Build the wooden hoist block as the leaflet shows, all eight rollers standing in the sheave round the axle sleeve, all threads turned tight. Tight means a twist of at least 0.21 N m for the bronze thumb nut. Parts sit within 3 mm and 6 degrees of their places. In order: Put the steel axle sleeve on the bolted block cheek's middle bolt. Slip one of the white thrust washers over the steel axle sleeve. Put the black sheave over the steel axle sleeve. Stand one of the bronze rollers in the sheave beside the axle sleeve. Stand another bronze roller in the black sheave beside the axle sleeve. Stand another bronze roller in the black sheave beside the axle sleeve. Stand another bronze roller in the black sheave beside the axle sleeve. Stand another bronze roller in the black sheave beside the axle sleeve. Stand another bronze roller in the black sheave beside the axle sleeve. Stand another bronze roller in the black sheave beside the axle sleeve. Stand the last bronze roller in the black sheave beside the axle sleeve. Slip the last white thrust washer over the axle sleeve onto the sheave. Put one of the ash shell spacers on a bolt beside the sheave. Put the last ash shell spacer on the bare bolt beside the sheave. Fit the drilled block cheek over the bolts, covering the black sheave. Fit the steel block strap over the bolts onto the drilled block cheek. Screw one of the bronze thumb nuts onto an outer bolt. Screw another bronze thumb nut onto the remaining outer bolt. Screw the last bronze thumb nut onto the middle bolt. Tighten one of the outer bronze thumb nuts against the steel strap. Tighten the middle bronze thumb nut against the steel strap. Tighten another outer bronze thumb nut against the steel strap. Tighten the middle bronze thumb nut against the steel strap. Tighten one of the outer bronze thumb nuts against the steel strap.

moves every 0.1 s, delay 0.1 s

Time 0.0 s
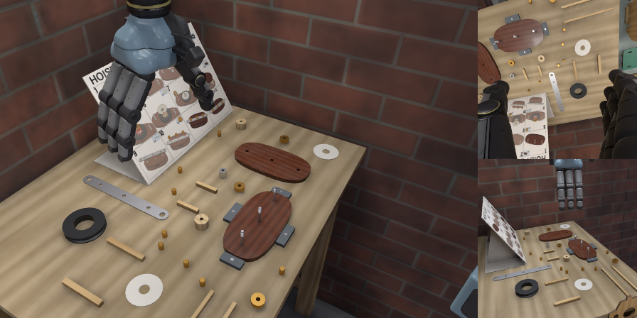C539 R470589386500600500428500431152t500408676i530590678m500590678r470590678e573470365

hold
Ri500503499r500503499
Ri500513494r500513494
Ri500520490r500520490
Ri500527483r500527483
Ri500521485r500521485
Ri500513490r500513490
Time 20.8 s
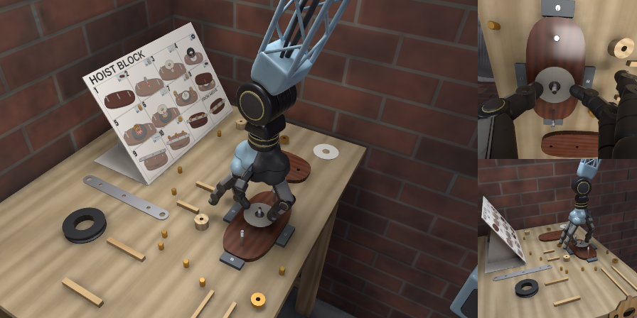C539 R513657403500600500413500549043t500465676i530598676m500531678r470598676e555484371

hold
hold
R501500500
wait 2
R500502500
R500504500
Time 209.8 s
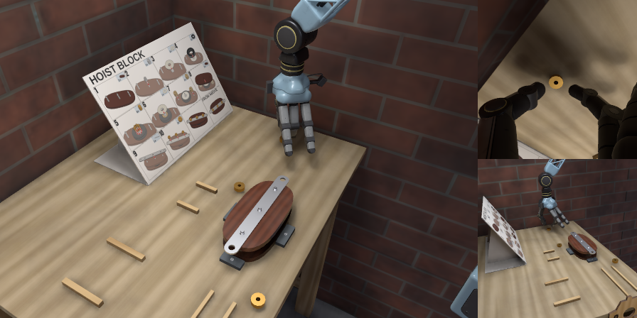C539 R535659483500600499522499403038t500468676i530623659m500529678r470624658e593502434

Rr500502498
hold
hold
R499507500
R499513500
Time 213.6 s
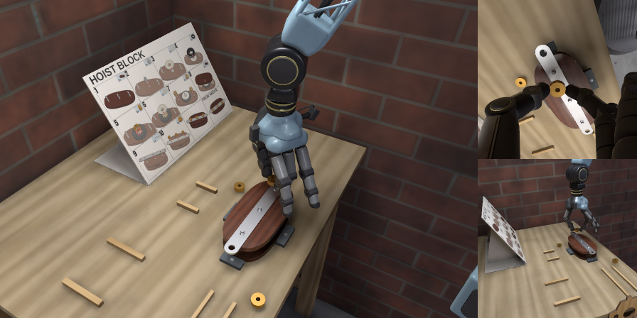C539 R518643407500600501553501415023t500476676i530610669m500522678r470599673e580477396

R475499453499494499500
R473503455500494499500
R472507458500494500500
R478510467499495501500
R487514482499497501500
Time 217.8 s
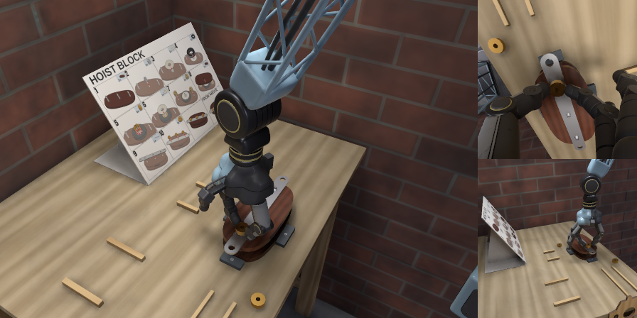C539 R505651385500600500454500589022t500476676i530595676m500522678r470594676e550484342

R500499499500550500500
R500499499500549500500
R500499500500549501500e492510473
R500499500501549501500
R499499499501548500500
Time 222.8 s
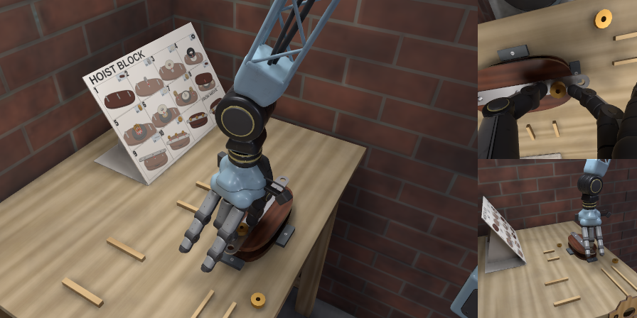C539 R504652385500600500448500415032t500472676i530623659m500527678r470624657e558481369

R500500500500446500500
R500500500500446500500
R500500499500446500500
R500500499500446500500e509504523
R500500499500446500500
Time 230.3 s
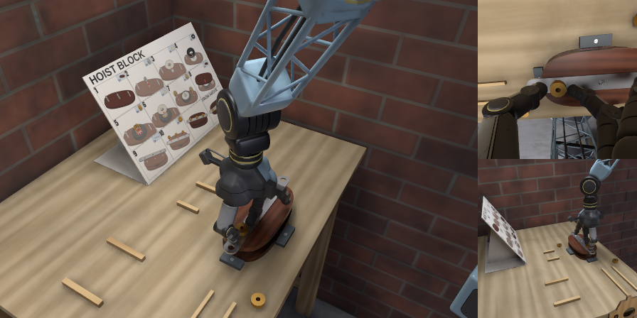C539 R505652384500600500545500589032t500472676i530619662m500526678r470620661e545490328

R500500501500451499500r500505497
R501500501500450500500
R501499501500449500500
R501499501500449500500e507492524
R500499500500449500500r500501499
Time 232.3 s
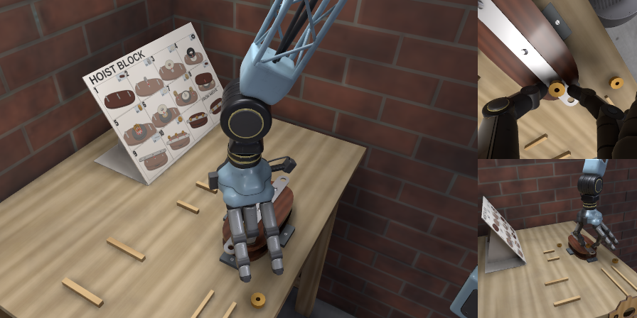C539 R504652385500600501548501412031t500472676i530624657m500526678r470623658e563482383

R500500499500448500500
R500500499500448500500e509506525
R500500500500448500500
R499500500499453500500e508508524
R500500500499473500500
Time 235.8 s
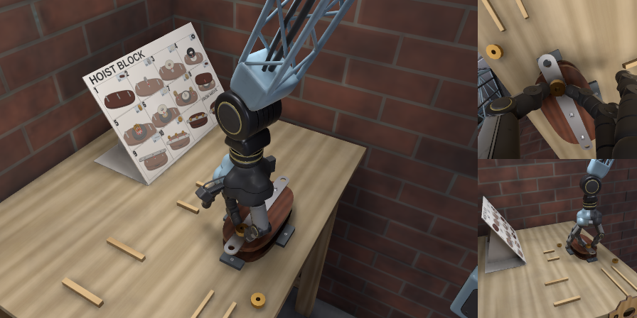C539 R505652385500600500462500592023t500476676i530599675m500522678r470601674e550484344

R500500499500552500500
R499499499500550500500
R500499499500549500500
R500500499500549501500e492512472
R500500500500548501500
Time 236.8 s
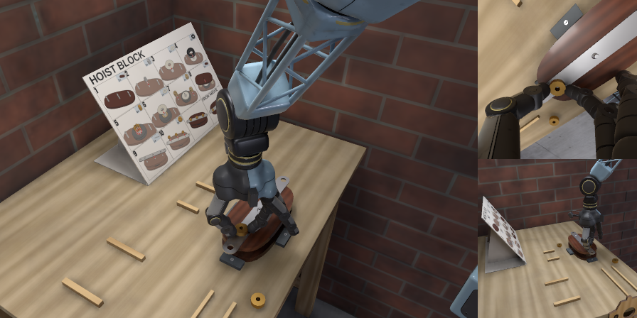C539 R504652384500600500600500509022t500476676i530599675m500522678r470601674e541497316

R500500501500544500500
R500499501500542500500e494516480
R501499501500540500500e493521474
R501500501500540501500
R501500501500541501500e494519481
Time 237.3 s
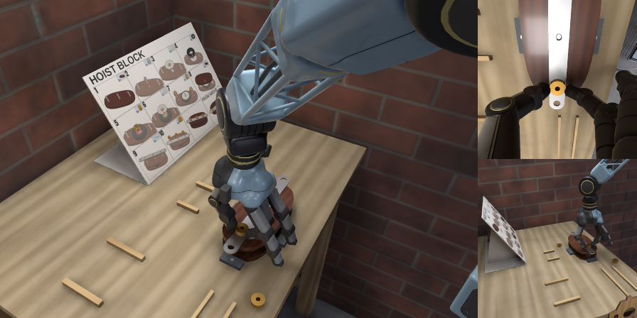C539 R504653384500600500575500434022t500476676i530599675m500522678r470601674e537507304

R501499501500536500500
R501500500500520500500
R501500500500506500500
R501499501
hold
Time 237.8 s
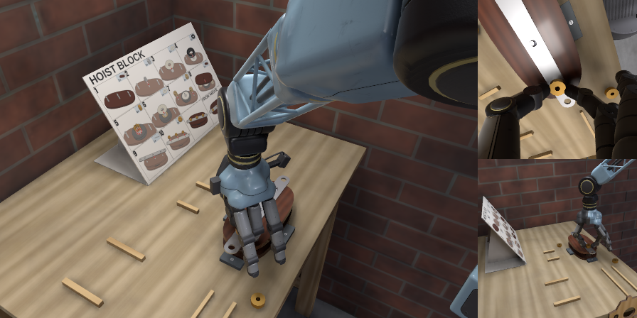C539 R504653385500600500549500413022t500476676i530599675m500521678r470601674e536511300

R501500501500497500500t500506498m500494498r500499500
R501499500500489500500t500501500m500498500r500499500
R501499500500478500500t500499500m500501500r500501500
R501500500500467500500r500501500
R501500500501461499500t500499500e504488512
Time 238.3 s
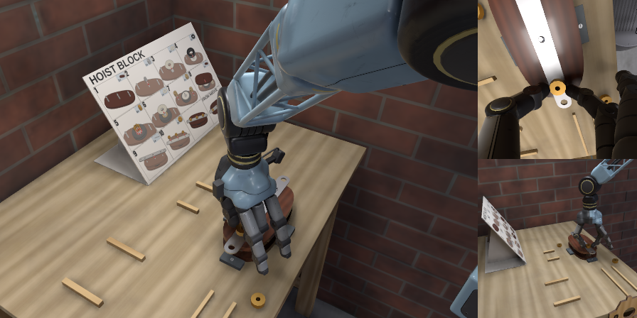C539 R504653385500600500574500432025t500475676i530599675m500524678r470601674e537507304

R500499500501458499500t500499500m500500499
R500499499500457500500t500497500m500502500e505486516
R501499500500456500500
R501500500500456500500m500501500
R500500500500457500500i500506497r500506497
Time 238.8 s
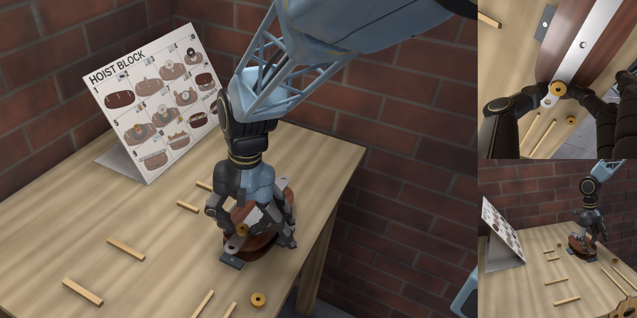C539 R504652384500600500599500517030t500472676i530600675m500526678r470601674e540499313

R501500500500456500500i500509494r500509494e506487519
R501499500500455499500i500508495
R501499500500455499500i500508494r500509493
R501499501500454500500i500511493r500510493
R501500501500453500500r500509494
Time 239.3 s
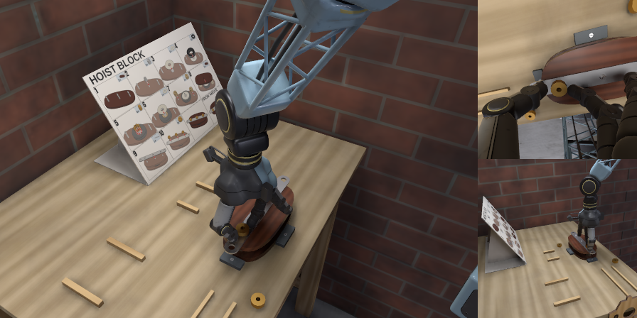C539 R505652385500600500558500582031t500472676i530613667m500526678r470609670e544491326

R501500500500452500500t500499500i500508494r500507495
R501499500500451500500i500506495r500511491e508489523
R501499501500450500500
R501499500500449500500i500505496r500508493
R501500501500448499500i500503497r500505496
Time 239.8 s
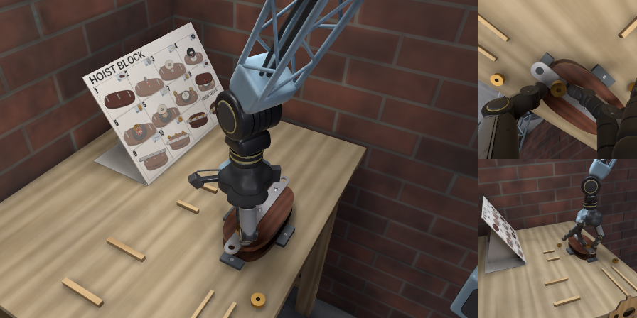C539 R505652385500600500466500594032t500471676i530622659m500526678r470619662e548485340

R500500501500448499500r500505496
R500500501500448500500i500503497
R500500501500447500500i500505496r500502498
R500499501500446500500r500502498e508496523
R500499500500446499500i500502498
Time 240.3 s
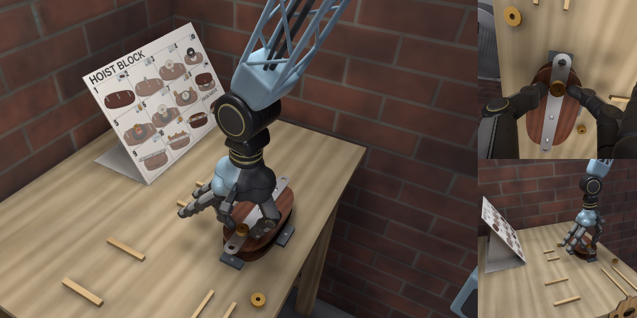C539 R505652385500600500402500520032t500471676i530624657m500526678r470622659e553482354

R500500500500446499500r500503497
R500500501500446500500
R500500501499446500500
R500499499500446499500
R499499500500446500500
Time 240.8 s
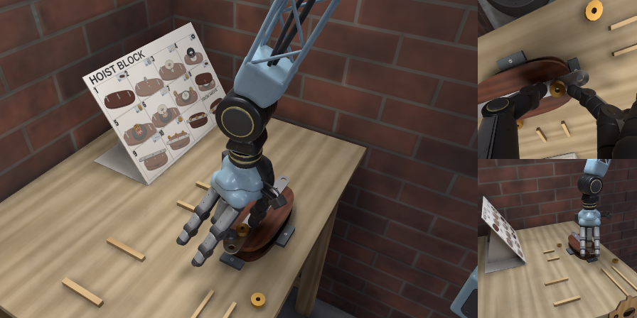C539 R504652385501600501443501418032t500471676i530624657m500526678r470622659e557481367

R499500500500446500500e508501523
R500500500500446500500
R500500499500446500500
R500500499500446500500
R501500500500446499500e508504525
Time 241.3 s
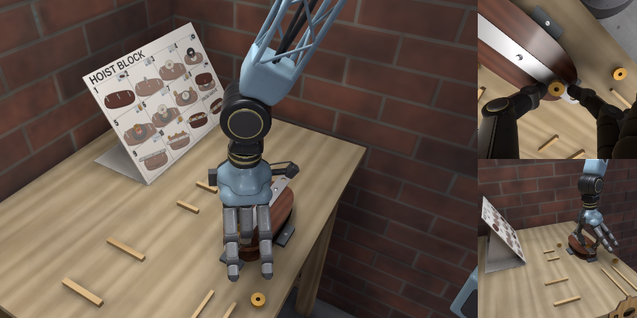C539 R504652385500600501533501406032t500471676i530624657m500526678r470622659e562482381

R500500500499447499500
R500500499499448500500e509506525
R500500500500448500500
R500500499500448500500
R499500500499457500500
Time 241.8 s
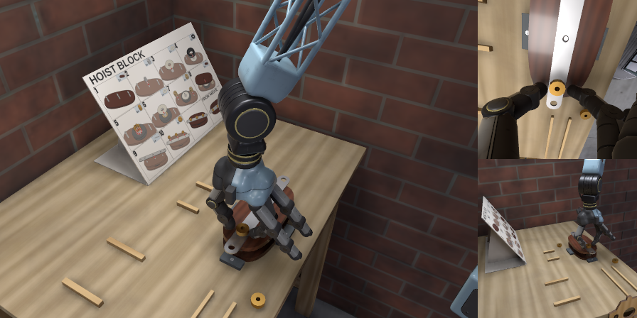C539 R504652385500600500599500487032t500471676i530624657m500526678r470622659e567485395

R500500501499478500500
R500500500500494501500
hold
R500500500500501500500
Rt500503500m500498500r500503497
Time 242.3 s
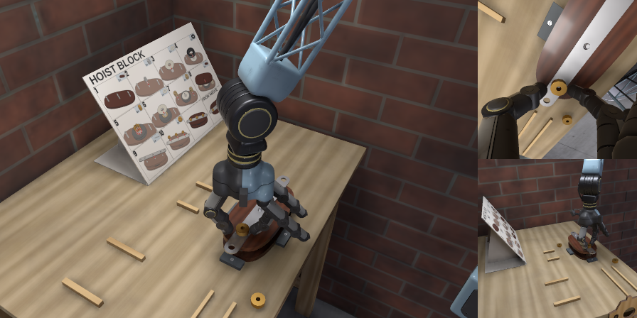C539 R504651385500600500600500499032t500471676i530624657m500526678r470622659e568487398

R500500500500502500500t500505500m500495500
R500500500500503500500t500505500e502502504
R500500500500503500500t500505500m500501500r500503497e503503507
R500500500500506500500t500505500m500501500e502501504
R500500500500513500500t500501500m500498500
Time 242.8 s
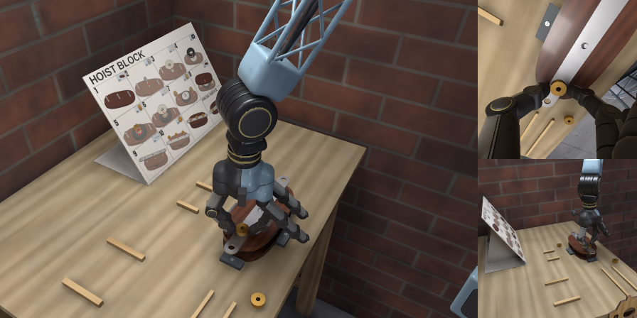C539 R504651385500600500600500492025t500477676i530624657m500525678r470621660e569487400

R501500500500524500500t500503498i500498501m500493498r500502498
R501500500500539500500t500505498i500493505m500488497r500499501
R501500500500549500500t500508497i500492506m500487496r500495504
R501499500500553500500i500492506m500489496r500493506
R501499500500554500500t500509497i500492506r500492506
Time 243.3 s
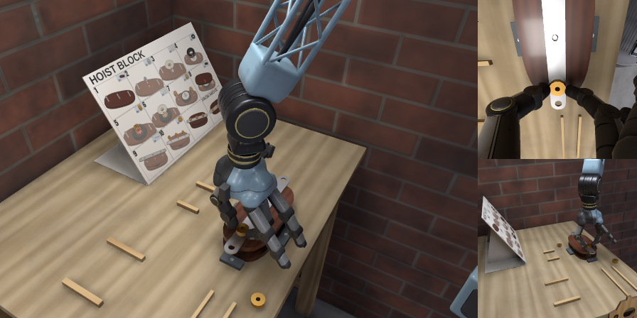C539 R504652385500600500559500420022t500476676i530615664m500522678r470615665e565484390

R501500500500554500500i500492505m500490497r500493505e489494472
R501500500500554500500t500508497i500492505r500496503
R501499500500554500500i500492505
R501499500500554500500i500493504
R501500500500554500500i500493504r500500499
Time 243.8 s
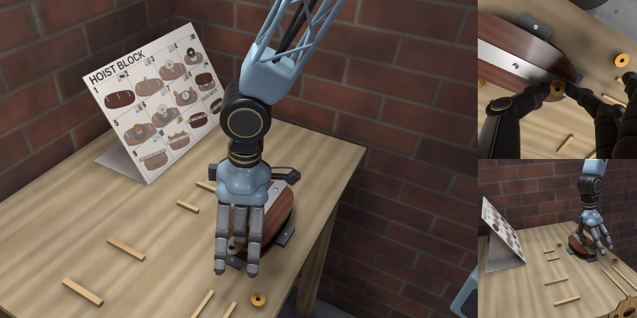C539 R504652385500600500470500405022t500477676i530604671m500522678r470608670e560482376

R501500500500554500500i500493504r500499500
R501499499500554500500e491499473
R501499499500554500500t500509497i500494503r500494503
R501500499500554500500t500508497r500493504
R501500499500554500500r500493504
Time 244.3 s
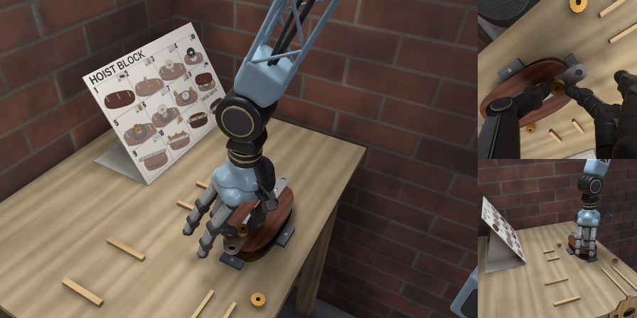C539 R505652385500600500402500478022t500477676i530595676m500522678r470603673e556481363

R501499498500554500500r500494503
R500499498500554500500e491503472
R500500499500554501500
R500500499500554501500m500489496r500497501
R500500499499554500500e490506471
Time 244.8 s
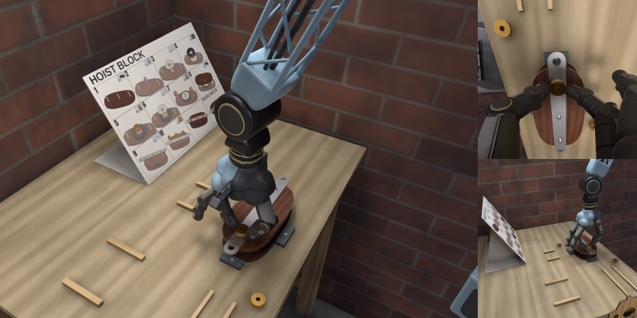C539 R505652385500600500432500573022t500477675i530594676m500523678r470596676e551483349

R500499499499554500500
R500499499500553500500
R500500499501551500500
R500500499500550500500
R499500499500549500500
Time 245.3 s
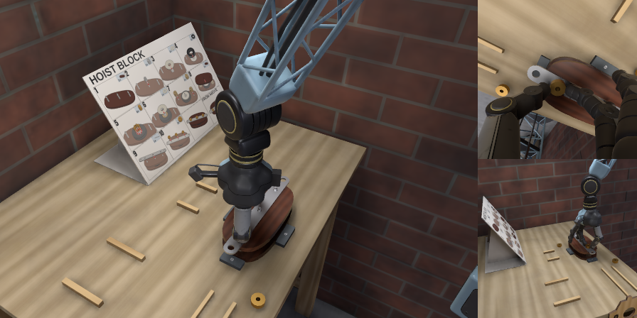C539 R505652384500600499526501597022t500477675i530594676m500523678r470595676e546488334

R499499500500548500500
R500499500501548501500e492513472
R500500500500547501500
R500500500500545500500
R500500501500545500500
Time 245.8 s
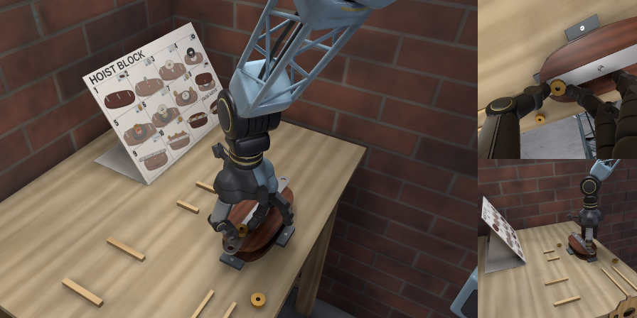C539 R504652384500600500592501539022t500477675i530594676m500522678r470595676e542494321

R500499501500545500500e493516475
R500499501500545500500
R500500501500543500500
R501501501500541500500e493517479
R501501502500541500500e492522475
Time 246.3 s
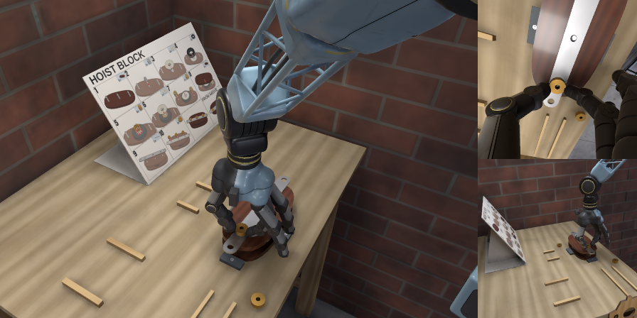C539 R504652384500600500590500457021t500477675i530594676m500521677r470595676e539503308

R501501501500541500500
R501501501500542500500e494518482
R503502502500532500500
R503502501500515500500t500505499i500501500m500495498r500501500
Rt500503500i500506497m500496499r500506497
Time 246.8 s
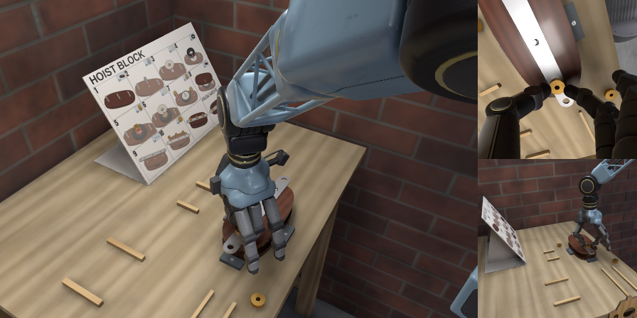C539 R504652385499600501549501413020t500478675i530595676m500521677r470595676e537510300

Ri500509496r500508496
Rt500504499i500509496r500509495
R500500500500500500500i500507497r500507496
Ri500504498
Ri500502498r500503498
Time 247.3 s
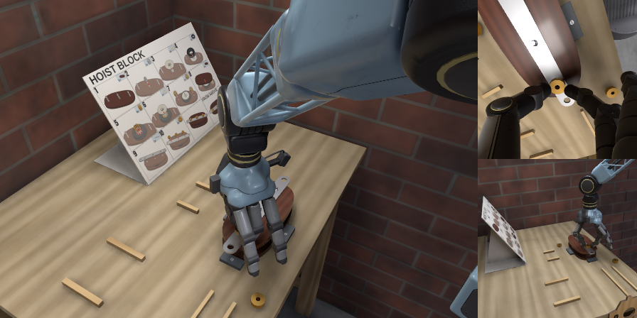C539 R504652385499600501548501413020t500478675i530607671m500521677r470606670e537510300

Ri500503498
R500500500500500500500i500501499
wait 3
R501502500500497500500t500503499m500496499
R502503500499493499500t500501500m500499500
R502503500499487499500t500499500m500501500
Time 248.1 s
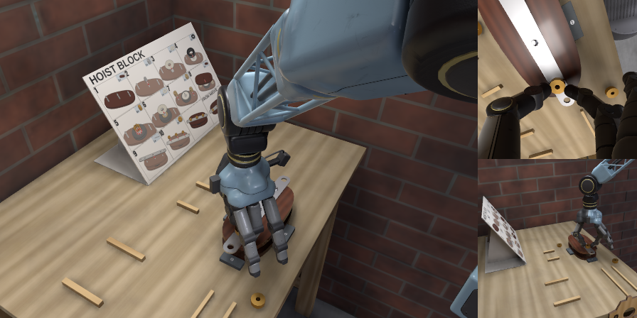C539 R504652385499600501551501414020t500478675i530607670m500521677r470607669e537509301

R501503499500479499500
R501502499500469499500t500499500m500501500e502492509
R501501499500461499500t500499500m500501500
R501499499500457500500t500497500m500503500
R501496500500456500500t500493500i500506496m500506500r500506496e508482517
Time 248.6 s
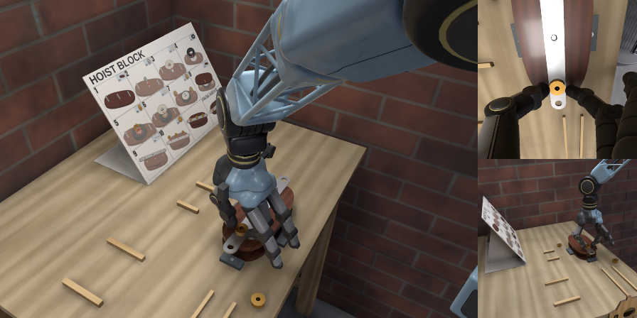C539 R504652385500600500588500453026t500475676i530608670m500524678r470607669e539503308

R501493500500456500500t500492500i500511492r500511493e509483515
R500492499500455499500t500495500i500513491r500512492
R501490500500454499500t500498500i500510492r500510492
R501490500500453500500i500506495r500506495
R501490500500453500500i500502498r500504496
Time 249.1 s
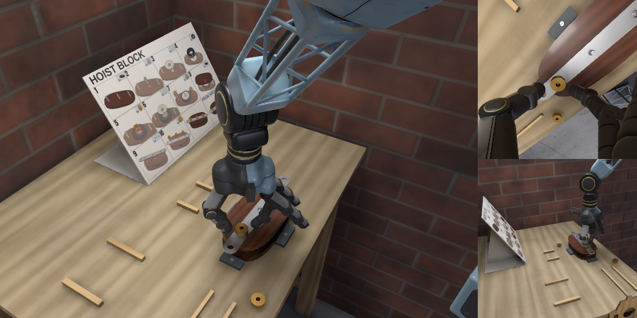C539 R504648384500600500589500546038t500468676i530620661m500529678r470622659e545492318

R501491500500452500500i500505496e513482519
R501493500500452500500r500502499e511484520
R501495500500455500500i500503497
R501497500500471500500
R501499500500489500500
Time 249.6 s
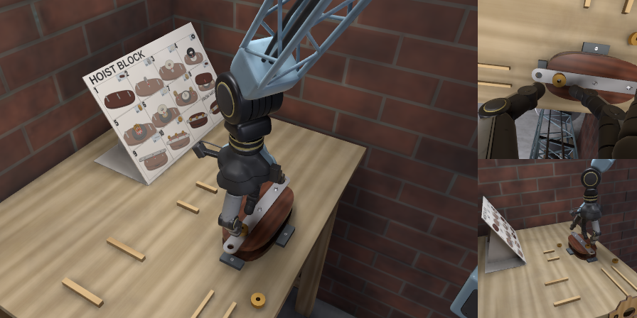C539 R505644384500600500530500595038t500468676i530624657m500529678r470625657e551484329

hold
hold
R500500501
hold
R501499498500501500500
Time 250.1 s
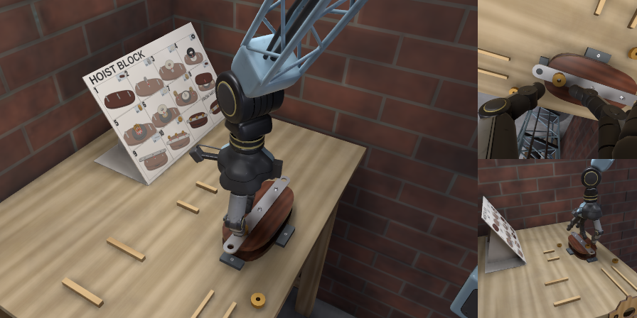C539 R505644384500600500526500596038t500468676i530624657m500529678r470625657e551484329

R502496492500503500500
R504496482500506500500
R507503467500511500500
R509512457500515500500
R510517453500517500500
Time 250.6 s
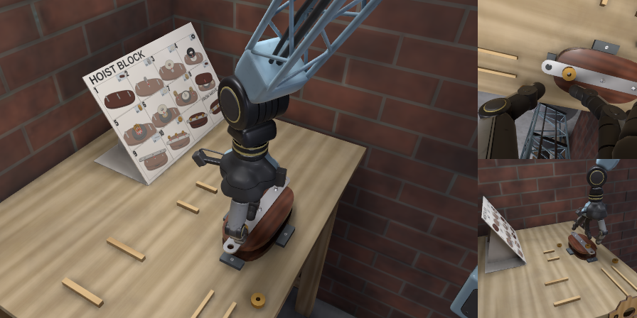C539 R507645374500600500539500592038t500468676i530624657m500529678r470625657e554483320

R510521455500518500500e500509468
R509524459500517500500e496512471
R507523468500513500500e494512481
R504519483e492510493
R502513494499501500500e493507501
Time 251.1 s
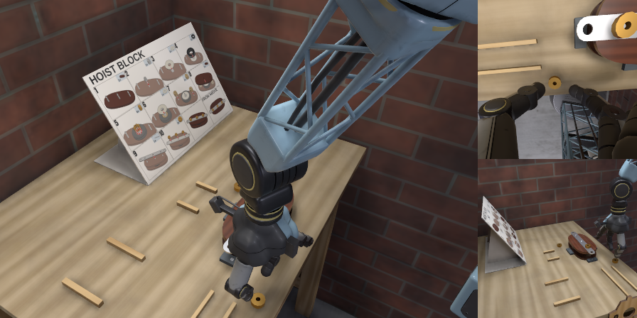C539 R512656353500600501563500577038t500468676i530624657m500529678r470625657e552489308

R501506499
hold
hold
hold
R500507500
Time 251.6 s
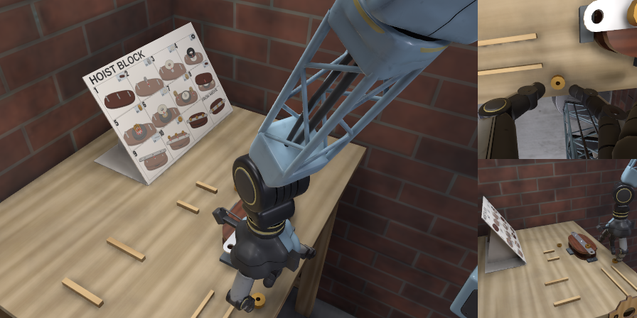C539 R512659352500600500563500577038t500468676i530624657m500529678r470625657e551489309

R501514500
R501515501
R501511501
R501506500
hold
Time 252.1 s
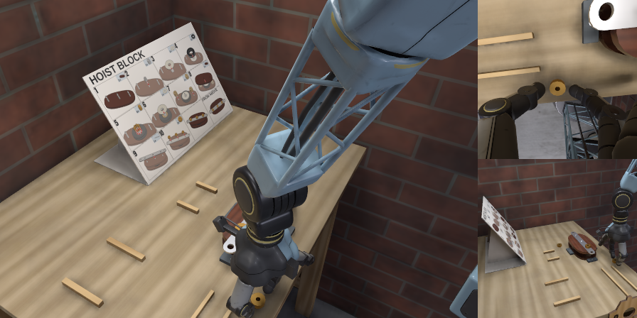C539 R513665352500600500563500577038t500468676i530624657m500529678r470625657e546493311

hold
hold
Rt500503500m500497500
Rt500505500m500496500
Rm500496500
Rt500504500m500496500
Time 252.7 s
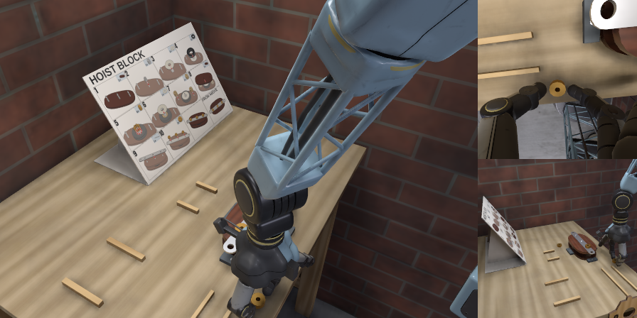C539 R513665352500600500563500577031t500472676i530624657m500526678r470625657e546493311

Rt500504500m500496500
Rt500504500m500496500
Rt500504500m500496500
Rt500501500m500498500
Rt500503499i500495504m500494498r500496503
Rt500504498i500493506m500493497r500493506
R501496501t500505498i500492506m500492497r500493506
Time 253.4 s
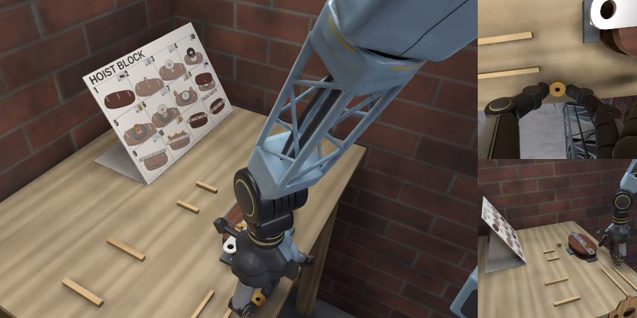C539 R513665352500600500563500577024t500475676i530622659m500522678r470622659e546493311

R502488502i500492506m500493498r500492506
R508481510t500505499i500492506r500492506
R517476523i500492505r500492506
R523476535i500492505r500492505
R524480543i500492505e510484525
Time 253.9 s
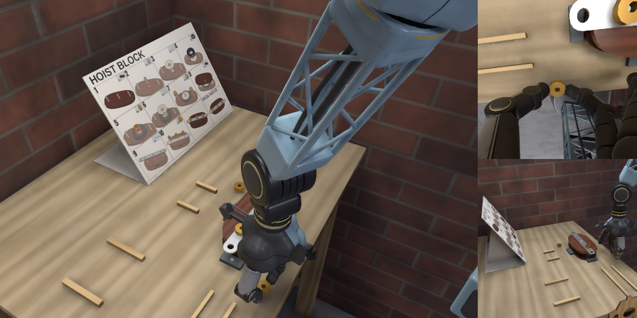C539 R518656359499600500563501577023t500475676i530609668m500522678r470610668e553484317

R521485545500499499500i500493504r500496502
R516489544501497499500i500494503r500495502
R512492537501492500500
R509494527500486500500r500496502
R505496520500483499500
